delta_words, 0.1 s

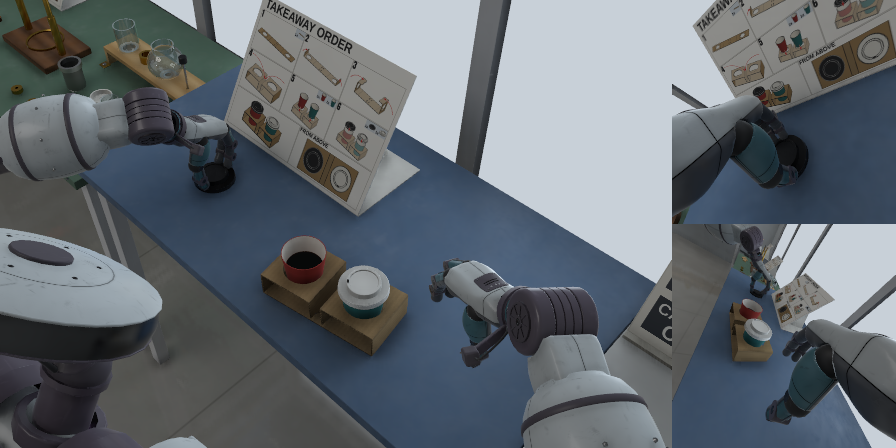R 181 919 650, -6 98 16, -33 -18 93, 94, tips 21 1 153, 30 115 154, 6 115 155. L -257 1036 1119, 1 100 3, -48 3 -87, 54, tips 22 -22 154, 30 -95 154, 5 -96 154. Base. Camera 1067, 0 73 68, 100 0 0

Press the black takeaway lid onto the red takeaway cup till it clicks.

R right 0t500500500i500500500m500500500 L up 17 near 1 tipaway 0 close 14t500494499i500502500m500503499
